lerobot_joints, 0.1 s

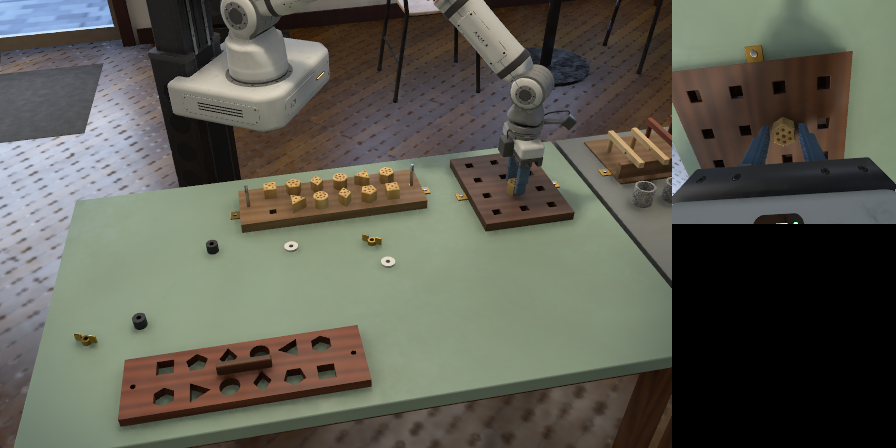R joints 8 60 71 0 49 -40, 722 -89 826, -1 0 -100, 53 -85 -1, 40. Torso joints 531. Base. Camera 863 -1296 1642, -34 71 -62, 92 40 -4
{"j1.pos": 7.7, "j2.pos": 60.4, "j3.pos": 70.9, "j4.pos": 0.3, "j5.pos": 49.2, "j6.pos": -39.9, "grip.pos": 36, "t1.pos": 530.9, "forward.pos": 0.0, "left.pos": 0.0, "turn_left.pos": 0.0}

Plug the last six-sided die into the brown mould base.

{"j1.pos": 7.8, "j2.pos": 61.0, "j3.pos": 71.4, "j4.pos": 0.4, "j5.pos": 47.7, "j6.pos": -41.5, "grip.pos": 36, "t1.pos": 531.0, "forward.pos": 0.2, "left.pos": 0.0, "turn_left.pos": 0.0}
